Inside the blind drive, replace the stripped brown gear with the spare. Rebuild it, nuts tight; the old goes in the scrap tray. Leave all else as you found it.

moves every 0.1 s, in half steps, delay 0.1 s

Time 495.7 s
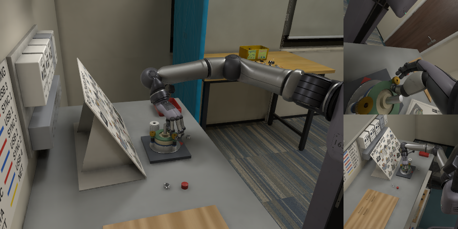C526 R507619455508599490562487423021t513523605i520556605m505557605r491534555e556572495

R502500499502504499500t500504500i500496500m500495500
Rt500504500i500496500m500495500
R502498499500508500500t500499500i500496500m500495500
R502498499500524500500t501505499i500499500m500498499
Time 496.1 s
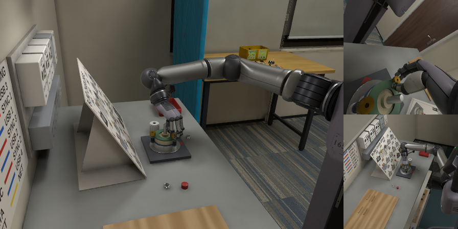C526 R507619455508599490561487421014t512526605i520553605m505552606r491534555e556572495

R502498499500548500500t502513496i499496498m500495497r500500498
R503500501501578502500t503521492i498492497m500492495
R504500500501602502500t503521492i498491497m499490495r500500497
R506498499500618500500t503520492i498490496
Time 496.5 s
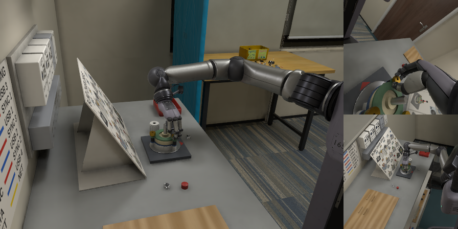C526 R506619455504599489533488406011t512528604i520553605m506551605r491534554e562575501

R506498499498624501500r500500498
R505498497498624501500m500490496r500500498
R504496498498624501500r500500498
R503496496498620501500
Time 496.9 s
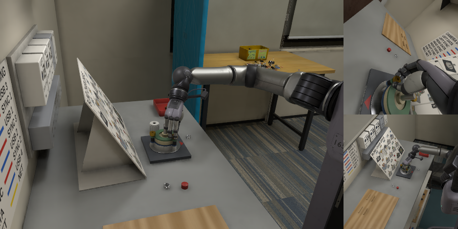C526 R507620455496599490462489408011t512528604i519553605m504551605r491534551e580585511

R503498496499618503500i499489497r500501498
R504498494499616503500e523502506
R502498495499620503500
R501498493498624501500m500490495r500501498
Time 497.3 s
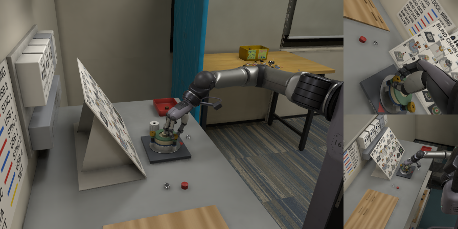C526 R507619455490599495412489454011t512529604i520553605m505551605r491535549e590585515

R499498494499626503500
R499496494499626503500
R497496495501626502500
R497496495503614501500
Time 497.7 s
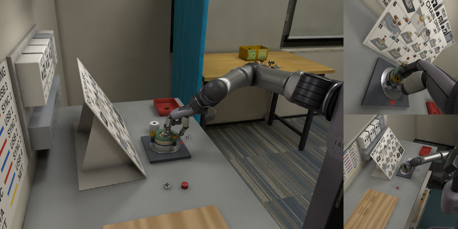C526 R507619454488599502404488526011t512528604i520552605m505551605r491535547e580583512

R498496496503596501500
R498496496503564501500
hold
hold
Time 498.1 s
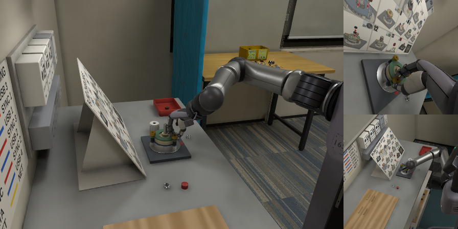C526 R507619454490599508430488570011t511528604i520551605m505551605r491535547e564576502

hold
hold
Rt503513496i499495498m500494497
R500496500502494499500t501502500i500499500m500499500
R500492500502472499500t500499500i500501500m500501500
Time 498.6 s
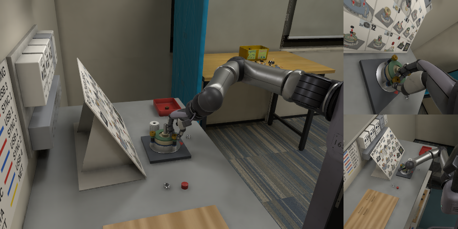C526 R507619454491599508431487572012t511527604i520551605m505551605r491535547e562575501

R500488500502444499500t500498500i500503500m500502500
R503486501501416497500t500497500i500504500m500504500
R503484501500396500500t500495500i500506500m500507500r500500501
R504488503500386500500t501495500i500504500r500499504
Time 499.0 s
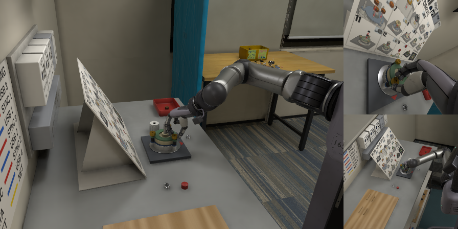C526 R507618454489599505411488544019t511524605i520555605m505554605r491535547e569579506

R501494502500380500500t502497500r500498505
R501498502500380500500i500501500m500501500r500498505
R499498503498380501500r500500505
R499498503498380501500r500500503
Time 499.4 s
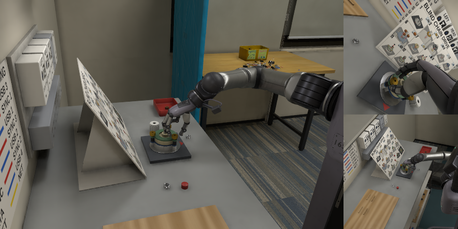C526 R507617454489599498404489475026t512520605i520558605m505559605r491533553e586586514

R496498502496380502500
R496498500496380502500r500500501
R497498499498380501500
R497496499498380501500
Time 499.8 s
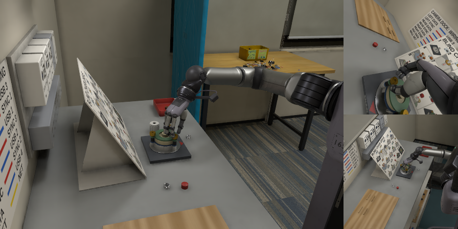C526 R507617455494599490443488419027t512520605i520558605m505559605r491534555e587587514

R498498496498380501500
R498502496498380501500
R498506496498382501500
R498508496498392501500
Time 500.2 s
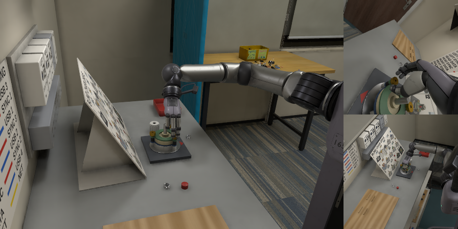C526 R507617455502599488511488401027t512520605i520558605m505559605r491534555e572581508

R498510496500408500500
R501508497500440500500
hold
R502500499
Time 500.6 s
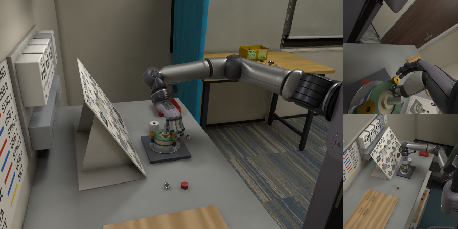C526 R507619454508599489557487419026t513520605i520558605m505559605r491534555e558573497

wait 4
R500500500
hold
Rt499499500
hold
hold
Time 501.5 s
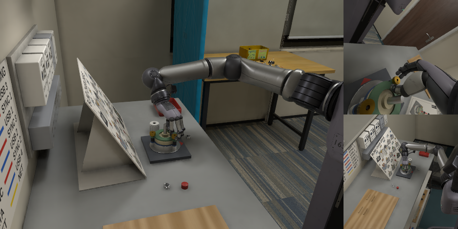C526 R507619455508599490558487419026t513521605i520558605m505559605r491534555e557572496

R499500498t500505500i500496500m500495500
hold
R501500497500502500500t500505500i500495500m500494500
Rt500504500i500495500m500494500
R504498498500504500500t500504500i500495500m500494500
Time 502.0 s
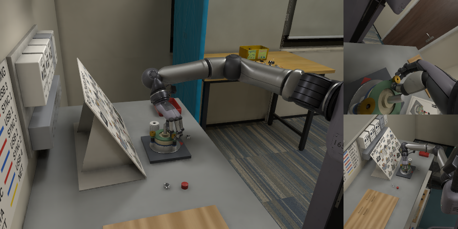C526 R506619455508599490557487419016t513525605i520554605m505553606r491534555e557572496

R502498499500506500500t500499500i500495500m500499500
R502498499500524500500t500505498i499498499m500497498
R503500501500546500500t501514495i499495498m499493496r500500498
R503500501500576500500t502522492i498492496m499490495
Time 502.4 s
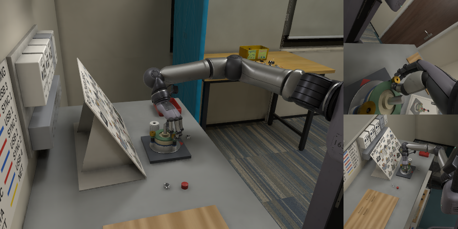C526 R506619454507599489550487415014t513525605i520552605m505552606r491534555e558573497

R503498501500600500500t503521492i498491496m499489495r500500497
R504498498500616500500
R504498498498622501500t503519493i498490497r500500498
R504498498498622501500r500500498
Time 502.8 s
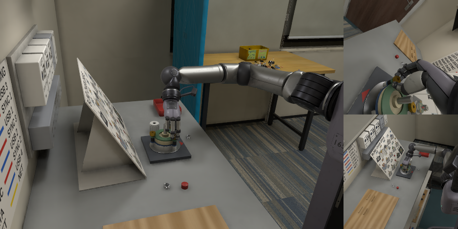C526 R507620455500599488494488401010t512528604i520552605m504550605r491534552e572581508

R503496496498622501500m500491496r500500498
R503498496500620500500
R502498495498618501500r500501498
R502498495498616501500
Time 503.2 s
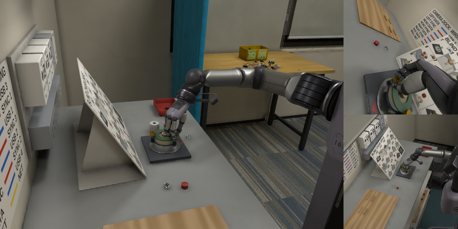C526 R507620455492599492430489429010t512528604i520551605m504550605r491534550e587587514

R502498495499616503500
R500498496501618502500r500501498
R497498495501622502500
R497496495501624502500
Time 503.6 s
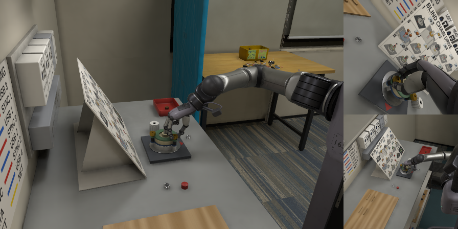C526 R507620454489599499401488490010t512528604i520551605m504550605r491535548e587585514

R498496496501624502500
R496496497501612502500
R496496497503594501500
R497496499503562501500
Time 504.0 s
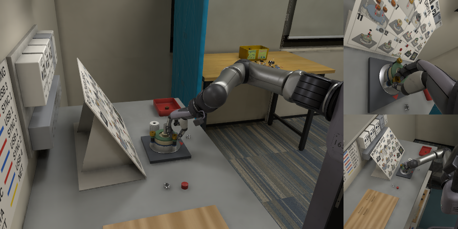C526 R507620454490599506418488556010t511528604i520551605m504550605r491536547e570579507

R499496498503534501500
hold
R500496500502504499500
hold
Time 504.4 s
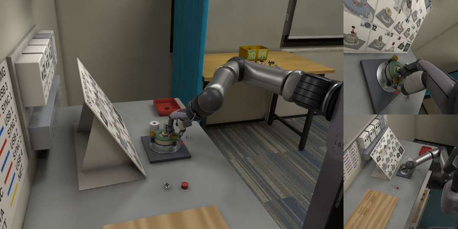C526 R507620454490599508431487571010t511528604i520550605m504550605r491536547e562575501

Rt505517494i498492497m500492496r500501500
Rt502507498i499497499m500497499
R500496500500496500500t500499500i500501500m500501500r500499500
R500494500500476500500t500498500i500502500m500502500r500499500
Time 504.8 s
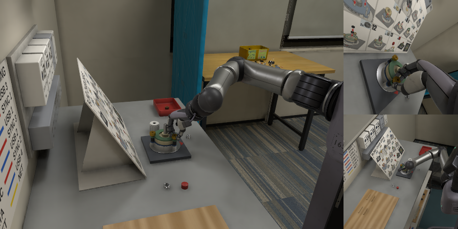C526 R507619454491599509431487571012t511527604i520551605m504551605r491536547e562575501

R500490500500450500500t500498500i500503500m500503500
R503486501502420499500t500497500i500504500m500504500
R504486503502400499500t501495500i500505500m501506500r500499503
R504488503500386500500t501495500i500504500r500499504
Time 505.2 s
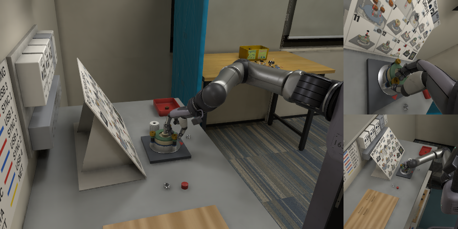C526 R507618454489599506412488546019t511523604i520555605m504555605r491535547e568578506

R503492501500382500500t501497500i500503500r500500505
R501496502498380501500r500499505
R501498502498380501500t501500500
R499498503498380501500r500499503
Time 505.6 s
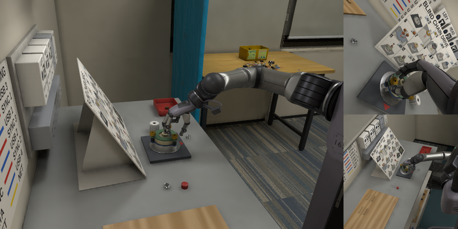C526 R507617454489599498403489478027t512519604i520558605m505559605r491534553e585586513

R496498502498380501500
R496498500496382502500
R495498498496380502500
R497496499498380501500
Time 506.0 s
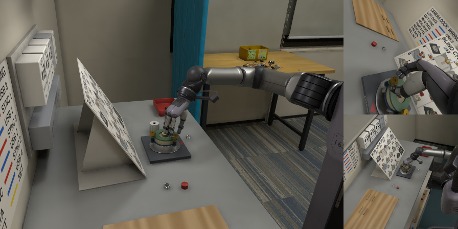C526 R507617455494599491441489420027t513519604i520558605m505559605r491533555e587587514

R498496496498378501500
R498500496498380501500
R498506496498380501500
R498510496498390501500
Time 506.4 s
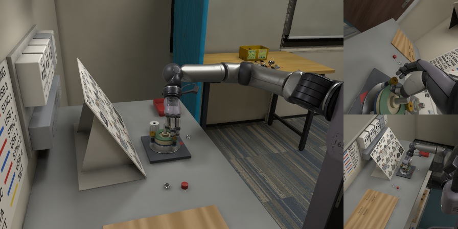C526 R507617455501599488508488401027t513519604i520558605m505559605r491533555e573581508

R498510496500404500500
R499508498500434500500
hold
Rt499500500
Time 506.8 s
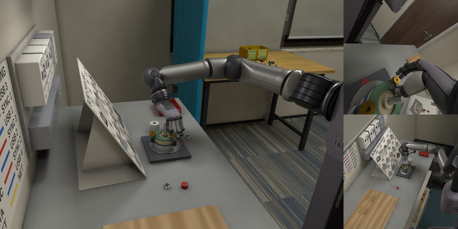C526 R507619455508599489556487418026t514520604i520558605m505559605r491533555e558573497

hold
hold
Rt498505500i500496500m501495500
R501502497
R501502497500504500500i500496500m500495500
